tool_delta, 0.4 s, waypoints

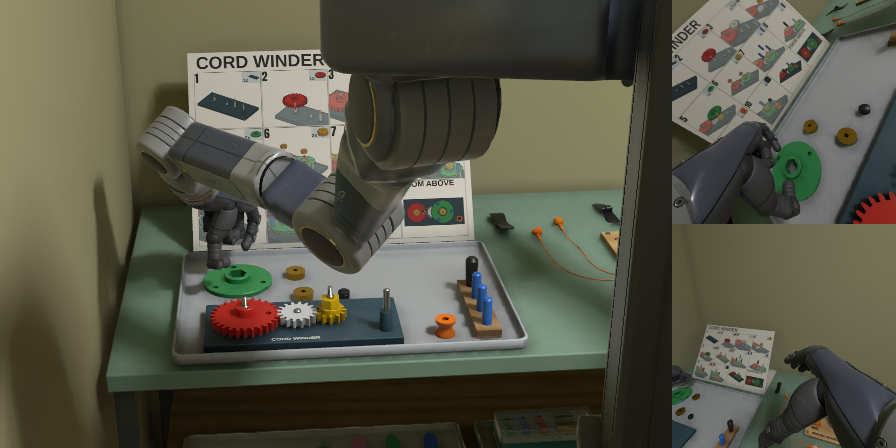R 361 410 1309, -65 72 26, -1 -35 94, 96, tips 15 -12 123, 21 106 124, 4 106 125, -13 107 122, -28 104 102. L -145 657 1393, 0 100 0, -40 0 -91, 28, tips 16 -17 107, 16 -77 108, 6 -43 74, -10 -40 66, -21 -39 60. Base. Camera 1499, 0 40 92, 100 1 0

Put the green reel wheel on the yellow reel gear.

R500500500500500500500 L495498521500499500502t500501500i499499500m500500500r500500500l500500500 B499499500
